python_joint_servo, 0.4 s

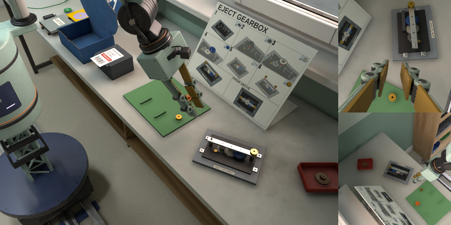R joints -39 43 129 1 -19 25, 608 470 118, 37 29 -88, 27 -94 -20, 29. Torso joints 159. Camera 1051 0 757, -53 44 -72, 64 77 0
arm.servo_j([-0.684, 0.742, 2.249, 0.012, -0.337, 0.433])
arm.gripper.move(0.029)
torso.move(0.159)

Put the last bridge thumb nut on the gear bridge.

arm.servo_j([-0.719, 0.730, 2.119, -0.013, 0.105, 0.235])
